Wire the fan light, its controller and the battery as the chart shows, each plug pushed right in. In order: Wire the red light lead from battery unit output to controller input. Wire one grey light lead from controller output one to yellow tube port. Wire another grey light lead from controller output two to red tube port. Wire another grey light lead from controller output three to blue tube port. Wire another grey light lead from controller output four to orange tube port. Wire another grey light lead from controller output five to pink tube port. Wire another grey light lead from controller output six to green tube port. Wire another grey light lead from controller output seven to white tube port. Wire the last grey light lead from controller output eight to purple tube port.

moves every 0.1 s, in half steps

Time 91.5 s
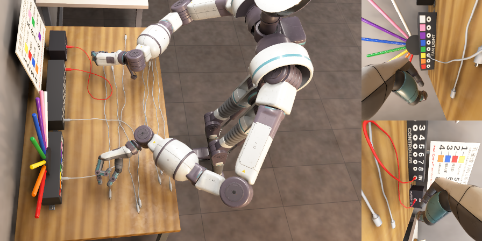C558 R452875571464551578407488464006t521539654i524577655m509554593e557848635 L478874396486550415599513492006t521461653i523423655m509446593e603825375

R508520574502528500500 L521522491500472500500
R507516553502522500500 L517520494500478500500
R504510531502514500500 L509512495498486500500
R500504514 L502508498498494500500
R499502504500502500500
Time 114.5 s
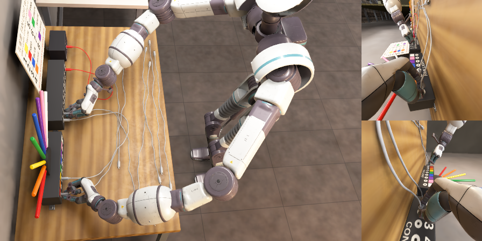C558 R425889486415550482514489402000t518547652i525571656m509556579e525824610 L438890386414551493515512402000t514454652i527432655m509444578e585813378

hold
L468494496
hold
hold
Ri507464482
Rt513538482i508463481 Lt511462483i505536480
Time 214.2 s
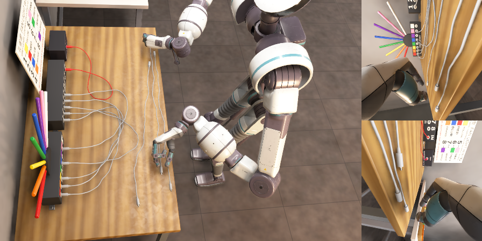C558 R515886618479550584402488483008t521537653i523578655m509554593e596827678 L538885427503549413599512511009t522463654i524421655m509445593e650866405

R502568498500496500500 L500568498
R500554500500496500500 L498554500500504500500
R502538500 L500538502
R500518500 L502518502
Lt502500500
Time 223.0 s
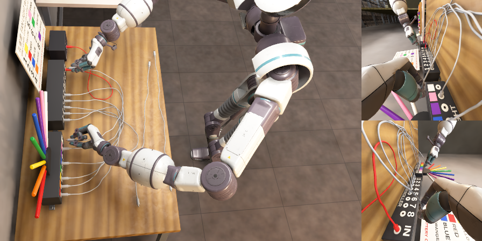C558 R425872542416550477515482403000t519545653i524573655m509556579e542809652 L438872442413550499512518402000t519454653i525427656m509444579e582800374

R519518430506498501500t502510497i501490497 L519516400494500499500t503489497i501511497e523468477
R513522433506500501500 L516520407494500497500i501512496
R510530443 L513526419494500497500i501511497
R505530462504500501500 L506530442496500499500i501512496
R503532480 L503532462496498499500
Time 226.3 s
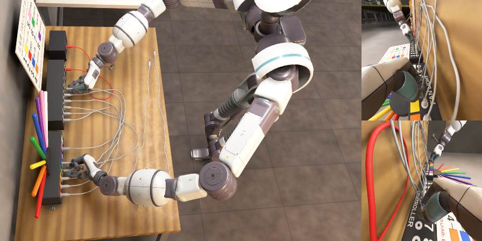C558 R423889522415550482514488402000t519545653i524572655m509556579e535821635 L437889413414550493514512402000t519454653i524427656m509444579e580804376

R492502503 L492502497t502487496i502514496
R492502501 L492502499t503485495i502515494
R492502499 L492502501t503483495i503517494
R492502499 L492502501t503481494i503519493
R492500499 L492500501t503479493i503521493
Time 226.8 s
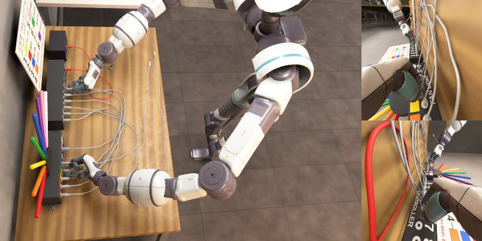C558 R422889522415550482514488402000t519545653i524572655m509556579e535821635 L436889413414550493515512402000t519454653i525428656m509444579e580804377

Lt503478492i503522492
R492498501 L492500499
R492500501
R492502501 L494502499
R492504501 L494504499
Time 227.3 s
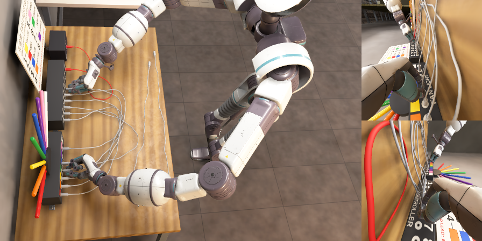C558 R422889522415550482513488402000t519545653i524572655m509556579e535821635 L436889412414550493515512402000t519454653i526428656m509444579e580804377

hold
hold
hold
R490502503
R488502502
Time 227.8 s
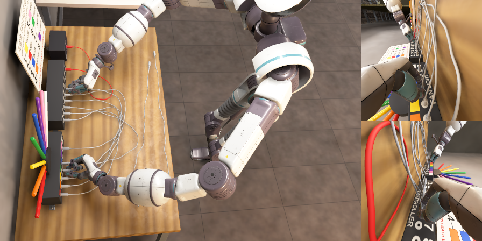C558 R422889522415550482514488402000t519545653i524572655m509556579e535821635 L436889412414550493515512402000t519453653i526428656m509444579e580804377

R488502500 Lt505479493
R488504498
R490502499
R490500497
R490498499
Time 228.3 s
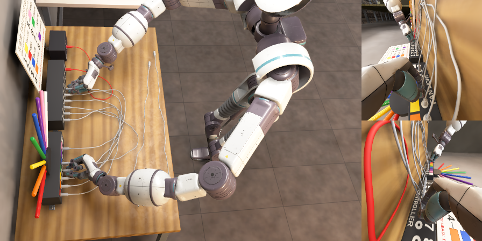C558 R422889522415550482513488402000t520545653i524572655m509556579e535821634 L436889413414550493515512402000t519454653i526428656m509444579e580804377

R490498501
R490500501
R490502501
hold
hold
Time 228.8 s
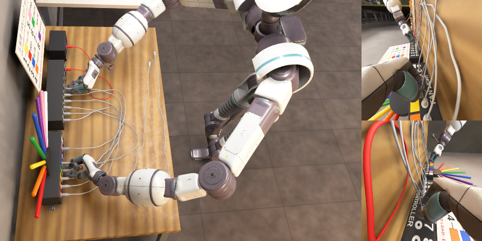C558 R422889522415550482513488402000t520545653i524572655m509556579e535821634 L436889412414550493515512402000t519454653i526428656m509444579e580804377

R488502500t502523491i504478491 L490502499t506476491i502524490
R484502500t502525490i504476490 L488502498t506475490i502525489
R482502500 L486502498i502526489
R480502499 L484502498
R480502499 L482502498i505525490
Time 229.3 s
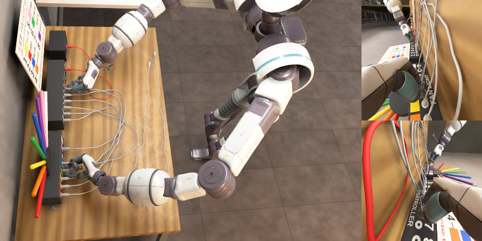C558 R421889522415550482514488402000t519546653i524572655m509556579e534821634 L436889413414550494514512402000t520454653i524428655m509444579e579804377

R478502499t505524491i505475489 L482504498
L482504498
L486506500i498526489
hold
hold
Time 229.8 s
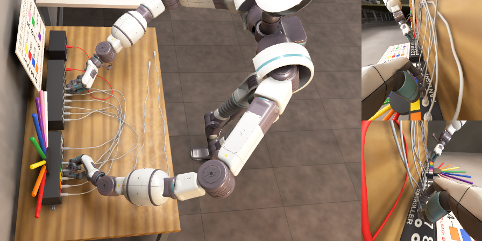C558 R420889522415550483513488402000t521546652i533570655m509556579e534821633 L435889412414550493515512402000t521452652i535429656m509444579e578804378

L488506502500500500500t505477491i494527488
hold
Rt506523492 Lt509478492i495527488
hold
L488502502t512478492i499527488
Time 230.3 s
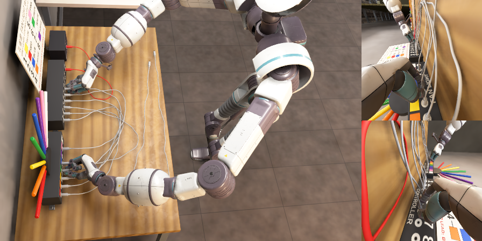C558 R420889522415550483513488402000t519547652i533570655m509556579e534821633 L435889412414550493515512402000t517452652i527428656m509444579e578804377

Rt508523492i496476489 L490500501t513476491i502526489
L492502501
L497506504i495528487
Rt510523492i500475490 Lt509477491i489526487
hold
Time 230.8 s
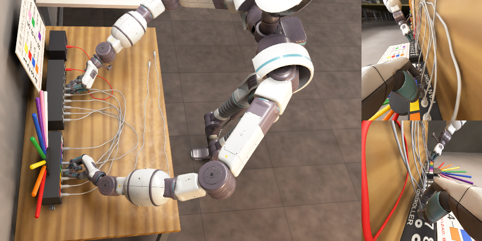C558 R420889522415550483513488402000t520547652i532571656m509556579e534821633 L436889412414550493515512402000t516452652i529430655m509444579e579804377

Lt517476491i499525489
Ri495474488 Li501523490
Li503521492
hold
Rt511524491i503476490 Lt508472489i501524490
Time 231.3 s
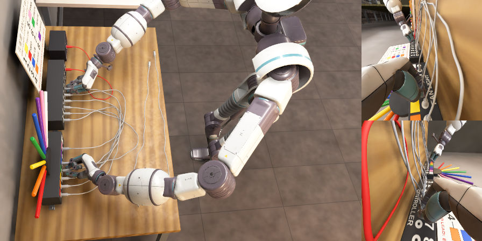C558 R420889521415550482513488402000t520545653i524571655m509556579e534821633 L435889413414550493514512402000t524455654i526429656m509444579e579804377

L493502495i502524490
Lt505472489i500525489
Rt508524491i504479491 Lt505475491
Rt507521493i503482493 L499504496t503479492i503519493
Rt507518494i503484494 L503506494t501481494i503516495
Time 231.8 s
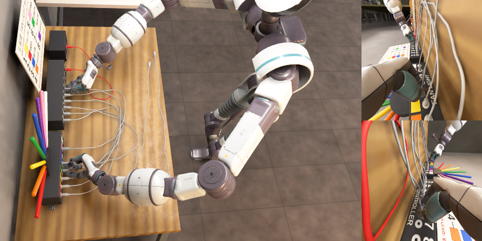C558 R420889522415550482514488402000t522545653i524571655m509556579e534821633 L435888413414550494514512402000t528455654i524428655m509444579e579804377

Rt506516495i502485495 Lt499483494i502515495
Rt506515496i502486496 L500506498t499484495i502514495
Rt505514496i501487496 Lt498486495
Ri502488496 L496502499i502514496
Rt505514496 Lt498491497i502511497
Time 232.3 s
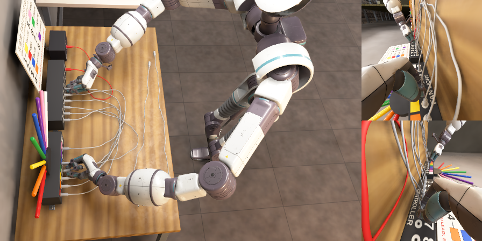C558 R420889521415550482514488402000t522544653i524572655m509556579e534821633 L436889413414550493515512402000t526454653i524426656m509444579e580804377

Rt504513496 Lt498490497i502512497
Ri501489496 Lt498489497i502514496
Lt498488496
Rt503512496
Ri502489497 Lt498488496
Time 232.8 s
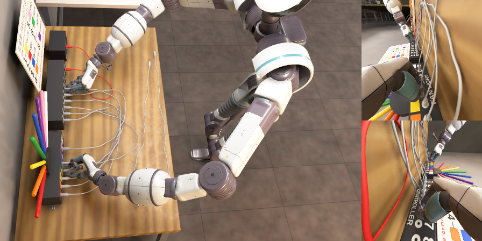C558 R420889522415550482514488402000t522545653i524572655m509556579e534821633 L436889413414550493515512402000t524454653i524427656m509444578e580804377

Lt499490497i502511497
Lt500496499i501504499
Rt502512497 L498502500t501500500i500499500
Lt500501500
L500502500t500501500
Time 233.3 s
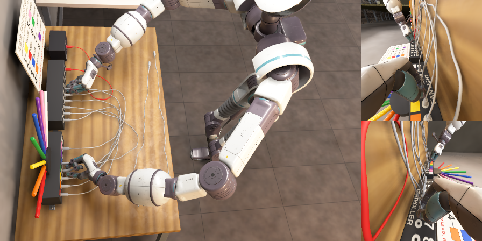C558 R420889522415550482514488402000t522545653i525572655m509556579e534821633 L436889413414550493515512402001t524456654i524425656m509444579e580804377

L500502500500502500500t500501500i500500499
L500504500500506500500t500503500i500498500
Rt501512496 L498506500t499505499i499495499m500500502
L498508500t498505499i499497499m500504505
Li500500499m500501509
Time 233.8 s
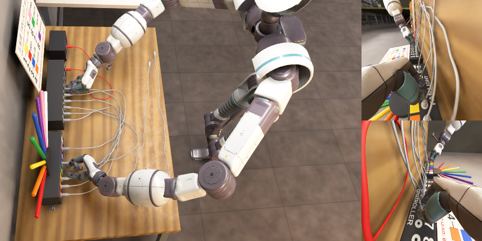C558 R420889522415550482514488402000t522545653i525572655m509556579e534821633 L437889413414550495512512401005t523460653i523422655m509447582e579804377

Lt498502500m500500505
Rt500511497i501488496 Li500501500m500500504
Lt498502501i500501500m500498505
Rt500513496i502486495 Lt499502501m500499507
Rt502521493i504479492m500500501 Lt500497500i501504500
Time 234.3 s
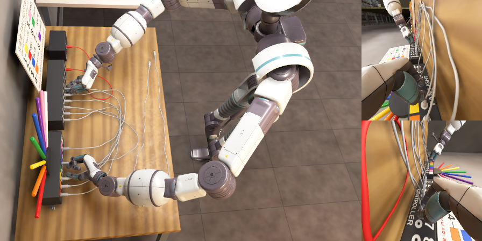C558 R420889521415550482514488402000t521544653i524572655m509556579e534821633 L437889413414550495512512401006t521460653i524423655m509445591e579804377

Rt502525491i505475490 Lt500496500i500505500
Ri504475490 Lt500495500i500505500
Rt501525491 Li500505500
Rt501524491m500500499 Lt500496500i501505500
Lt500496500i501505500
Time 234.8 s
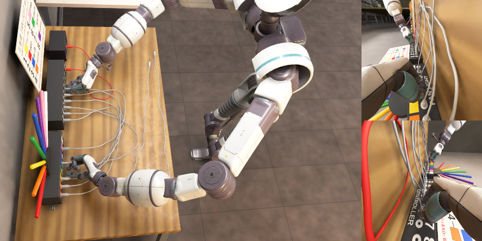C558 R420890522415550482513488402000t519546653i524572655m509556579e534821633 L437890413414550495512512401000t521455653i524430655m509445593e579804377

Lt500496500i501505500
L498502500t500496500
Lt500499500i500502500
Lt501494498i501508498m500500499
Lt501485495i502516494m500501496
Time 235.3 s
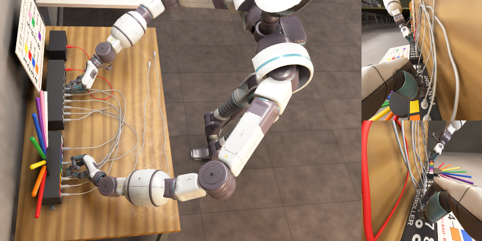C558 R420889522415550482513488402000t519546653i525572655m509556578e534821633 L437889413414550495512512401000t521451653i525435655m509445593e579804377

Lt502482494i503519493
L496502499t501489497i502511497m500500496
Lt501498499i501502499m500500496
Lt500499499i500498500m500500496
L500504500t500499499m500500498
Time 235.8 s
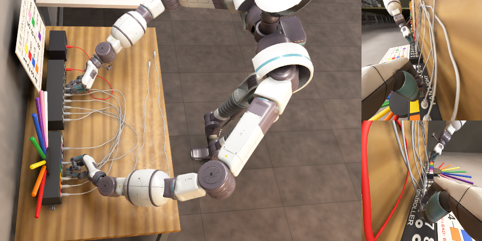C558 R420889522415550482513488402000t519546653i525572655m509556578e534821633 L436889413414550495512512401000t521453653i526437655m509446586e579804377

Lt500497499m500500502
Lt500496499i500499500m500500503
Lm500500503
L496504497
Li500498501
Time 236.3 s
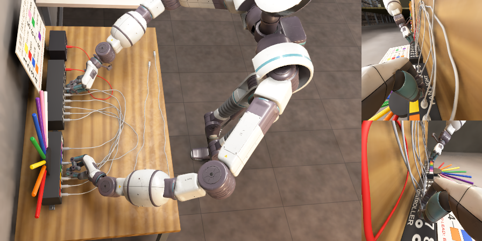C558 R420889522415550482513488402000t519546653i525572655m509556578e534821633 L436890412414550495512512401000t521453653i526437654m509446589e579804377

L498504500
hold
Lt500496499i500500499
Lt500496498m500500499
R490500499t502513496i502485495 Lt500497499
